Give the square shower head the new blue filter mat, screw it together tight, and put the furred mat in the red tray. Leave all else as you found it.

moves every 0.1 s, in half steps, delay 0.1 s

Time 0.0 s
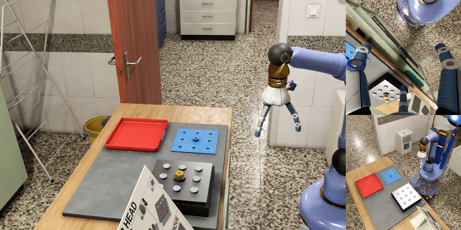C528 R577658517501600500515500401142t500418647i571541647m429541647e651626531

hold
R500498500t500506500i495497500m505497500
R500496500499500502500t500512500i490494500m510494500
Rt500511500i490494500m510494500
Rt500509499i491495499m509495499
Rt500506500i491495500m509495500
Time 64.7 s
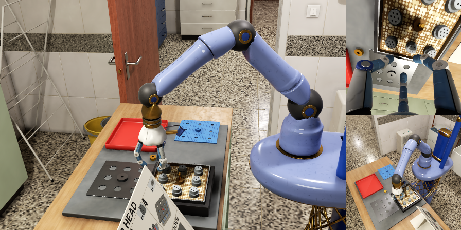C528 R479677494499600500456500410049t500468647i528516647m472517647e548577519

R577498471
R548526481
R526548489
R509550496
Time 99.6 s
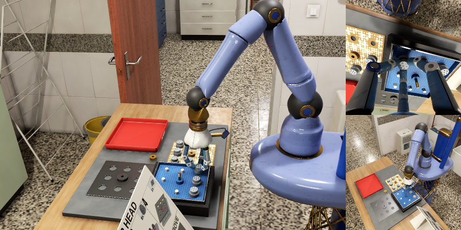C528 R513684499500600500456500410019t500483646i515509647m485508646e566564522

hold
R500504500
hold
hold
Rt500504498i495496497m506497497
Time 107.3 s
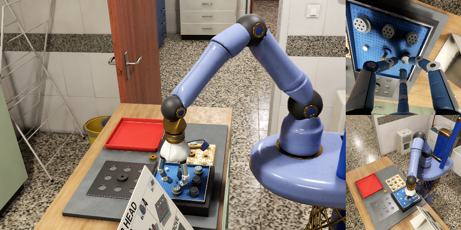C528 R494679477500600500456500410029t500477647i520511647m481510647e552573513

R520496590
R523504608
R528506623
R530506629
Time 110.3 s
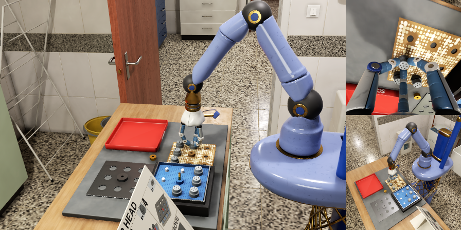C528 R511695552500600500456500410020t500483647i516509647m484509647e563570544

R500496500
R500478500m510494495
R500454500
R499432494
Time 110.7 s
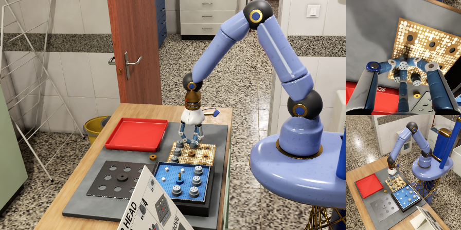C528 R511692552500600500456500410019t500483646i515509647m485508646e564569543

R496422482m510495495
R488436453
R481462421
R475482398
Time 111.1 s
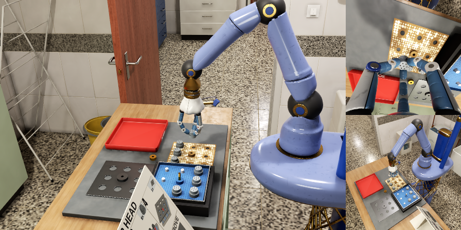C528 R509678546499600500456500410019t500483646i515509646m485509646e572564537

R472494386
R471498379
R470498378
R473498389
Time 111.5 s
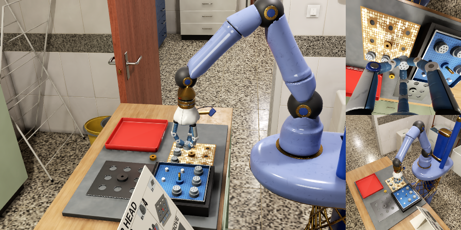C528 R503677521500600501456501410019t500483646i515509646m485509646e568564530

R479500407
R485508430
R489516455
R495512478
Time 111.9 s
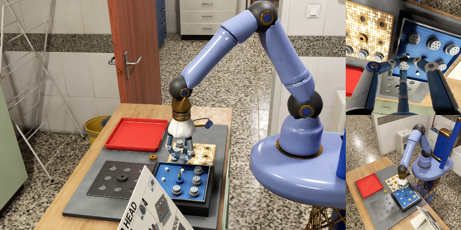C528 R499678504500600501456501410019t500483646i515509646m485509646e562567524

hold
hold
hold
hold
R500512500
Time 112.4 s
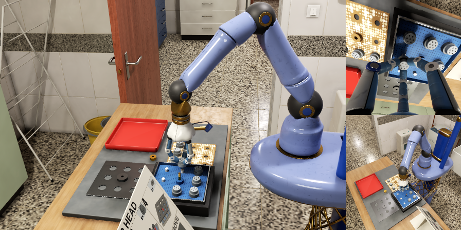C528 R499679502500600500456500410019t500483646i515509646m485509646e561567524

R500524500
R500528500
R502524499e484510509
R502522499e486510508
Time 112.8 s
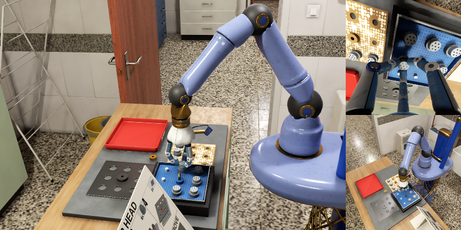C528 R499683502500600500456500410019t500483646i515509646m485509646e558569524

R500520500e488510503
R500512500e494506501
Re498502501
hold
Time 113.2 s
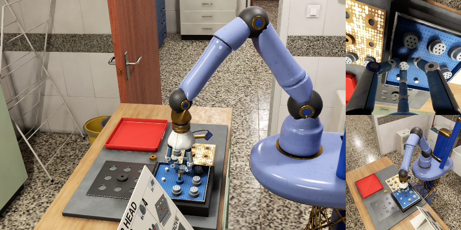C528 R499687502500600500456500410019t500483646i515509646m485508646e556571525

hold
R500500500499500498500t500504498i494496497m505498498
Rt500500501i499500500m501500500
R501500502500500500500t500499500i501501500m499500500
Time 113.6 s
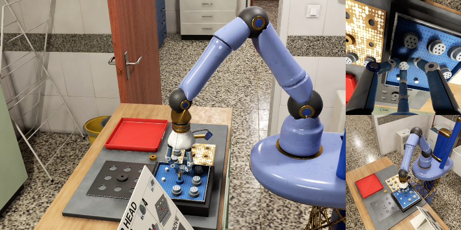C528 R499687502501600500456500410019t500483646i515509646m484509646e556571525

R501496502t500498500i501501500m499501500
R501478502t500498499i502501499m498501499
R498460505t500497500i502501500m498501500
R493462525t500492500i507504500m493504500
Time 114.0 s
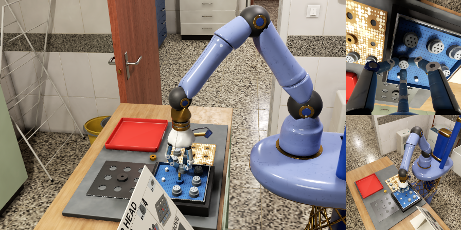C528 R499684502500600500456500410024t500481646i517510646m483510646e557570525

R485476550
R478492575t500494500
R475504587
R476522589
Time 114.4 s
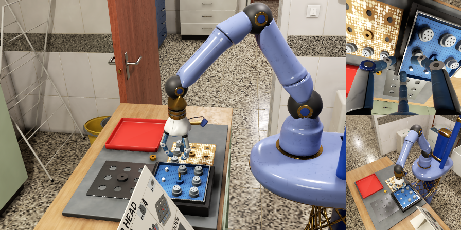C528 R496680514500600500456500410038t500473646i523514646m476513646e560569529

R477540582i501500500
R486550552
R494548522
R501530502
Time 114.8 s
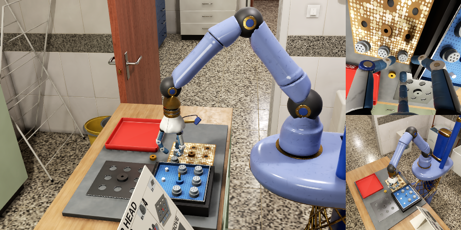C528 R492688528501600499456500410040t500472646i524514647m476513646e555573536

hold
hold
hold
hold
R501510502t500504500i496498500m504498500
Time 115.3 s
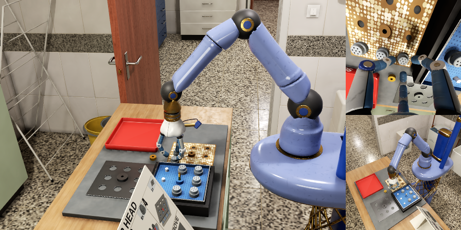C528 R492690527500600500456500410040t500472646i524514647m476513646e553575536

R501520502
R501524502t500504500i496498500
R500520500t500504500i496498500m504498500
R500510500t500504500i496497500
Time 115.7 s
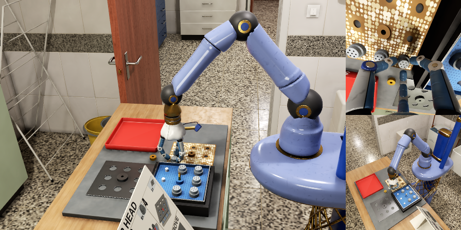C528 R492694528500600500456500410031t500476646i521512647m479512646e551576537

Rt500504500i496497500m504498500
Rt500504500i496497500m504498500
Rt500504500i495498500
Rt500504500i495498500m504498500
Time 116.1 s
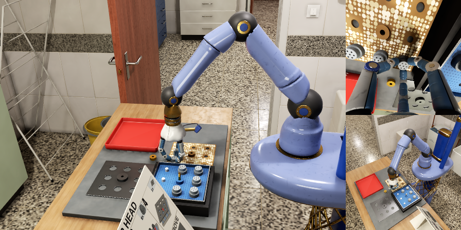C528 R492695528500600500456500410022t500482646i516509647m483509647e550577537

Rt500501499i497499498m502499499
Rt500504498i493496496m507496497
R500498500t500507496i489494493m511494494
R500478500t500508496i489494494
R501454497
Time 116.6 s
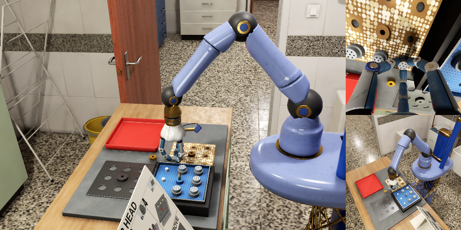C528 R492695528500600500456500410019t500482646i515508646m484509646e551577537

R499430494t500507497
R496420482
R488438453i490494495
R481462421
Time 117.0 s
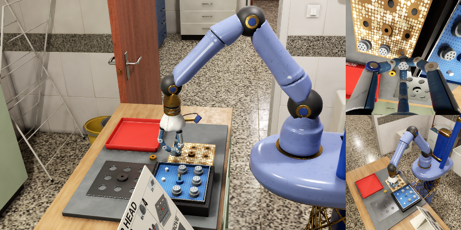C528 R491682526500600500456500410019t500483646i515508646m484509646e557572535

R475484398
R472492386
R470496378
R470498378
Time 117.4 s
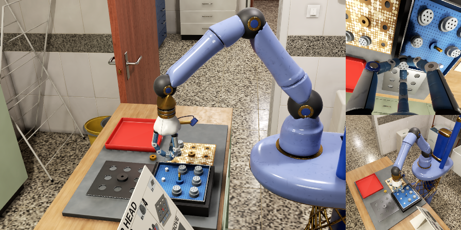C528 R487677506500600500456500410019t500483646i515508646m485509646e553573527

R473500389
R477500408
R484508433
R489516455
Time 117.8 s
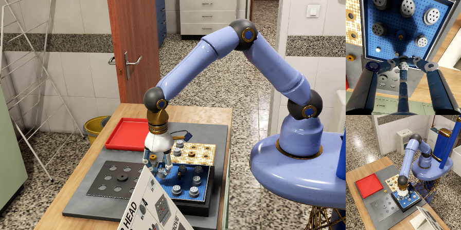C528 R481677483501600501456501410019t500483646i515508646m485509646e546578517

R495512478
hold
hold
hold
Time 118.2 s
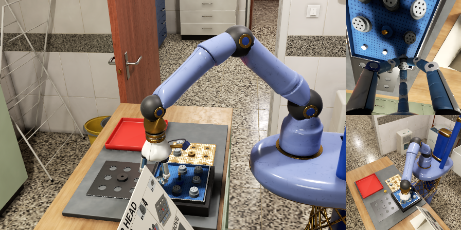C528 R480679477500600500456501410019t500483646i515508646m485509646e543581513

R500500500
hold
hold
R499512498
R500524496
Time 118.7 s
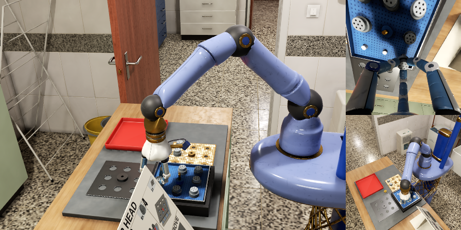C528 R480679477500600500456500410019t500483646i515508646m485509646e543581514

R501526497
R502522499
R500522500
R500520500
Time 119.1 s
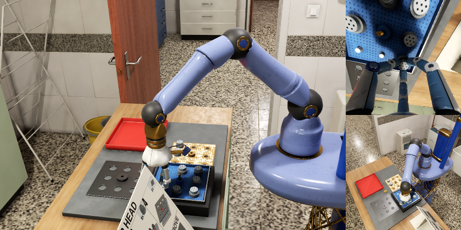C528 R480685477500600500456500410019t500483646i515508646m485509646e542583513

hold
R501502502
hold
hold
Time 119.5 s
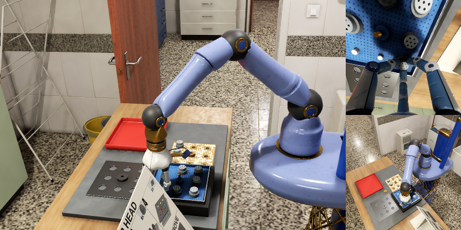C528 R480687477500600500456500410019t500483646i515508646m485509646e541584513

Rt500505498i492496496m507495496
R500498500t500502499i497499499m503498499
Rt500499500i501500500m499500500
R500494500t500499500i501501500m499501500
R500478500t500498500i502501500m499501500
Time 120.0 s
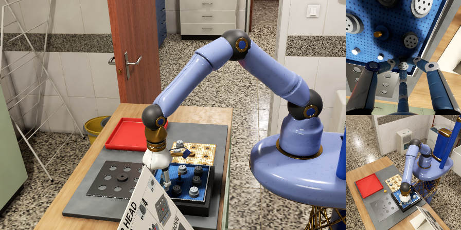C528 R480687477500600500456500410021t500482646i516509646m484509646e541584513

R501462506t500498500i502501500m498501500
R508462527t500494500i506503500m495503500
R514472551t500493500i507504500m494504500
R519486577
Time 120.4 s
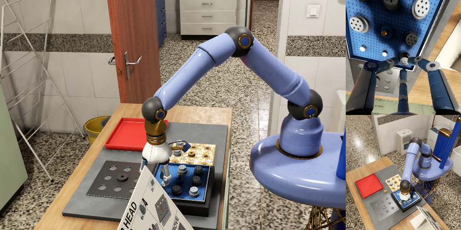C528 R480681479500600500456500410027t500479646i518510647m481510646e544581514

R520498596t500497500m497502500
R526502613m498501500
R528504623t500499500
R530504627i500501500
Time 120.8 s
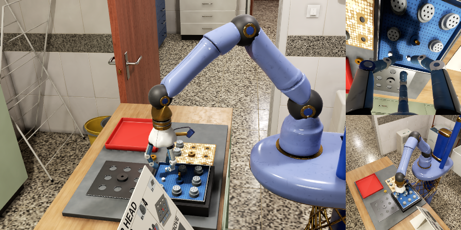C528 R484679498500600500456500410038t500473646i524513647m477514646e550575523

R529504625
R528504619
R527506611
R524518599
